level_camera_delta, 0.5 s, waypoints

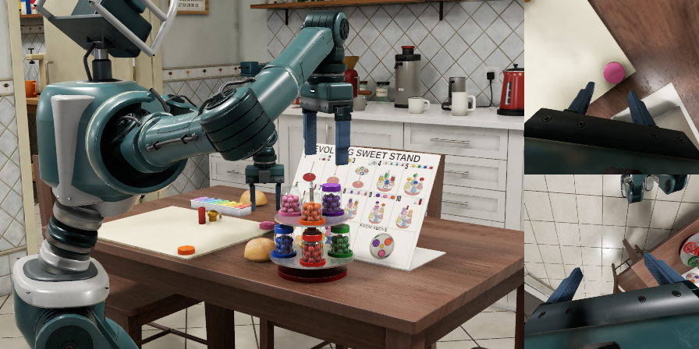R 104 204 1289, -1 100 0, -37 0 93, 110. L 0 498 2161, 0 100 0, 100 0 -4, 59. Base. Camera 575, 0 18 98, 100 2 0

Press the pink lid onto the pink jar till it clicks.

R500500500500500499500 L502516518500499500500 B500500500
